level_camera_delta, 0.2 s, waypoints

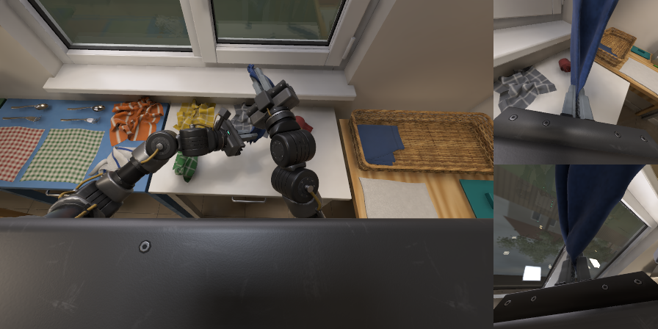R 26 350 412, -34 -9 93, -72 66 -20, 6. L 20 561 382, 78 45 42, 48 0 -88, 4. Base. Head 0 64. Camera 1539, 0 90 43, 100 0 0

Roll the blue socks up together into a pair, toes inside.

R502500499500500500499 L499500500500501499501 B500500500
